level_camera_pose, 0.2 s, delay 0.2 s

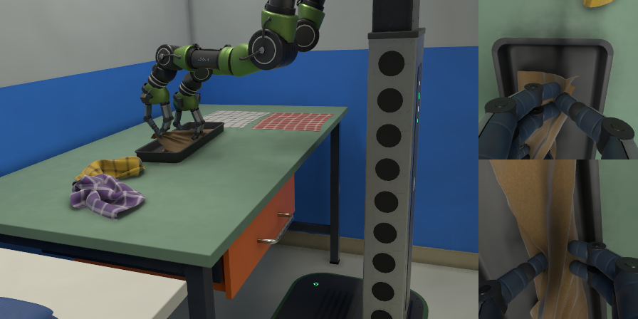R -189 362 1557, 5 100 -2, 92 -5 -38, 20, tips 0 -18 146, 12 18 147, -12 18 147. L -268 313 1431, 1 100 0, -93 1 37, 0, tips 0 6 145, 12 -6 147, -12 -5 147. Base. Camera 1204, -1 28 96, 100 5 0
R453590639505600498592495462020t500500500i500500500m500500500 L433578608501600500407501537000t500500500i500500500m500500500 B500500500

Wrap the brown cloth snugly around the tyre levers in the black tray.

R452591640505600498592494462003t500509500i500491500m500492500 Lt500484493i500515494m500513494
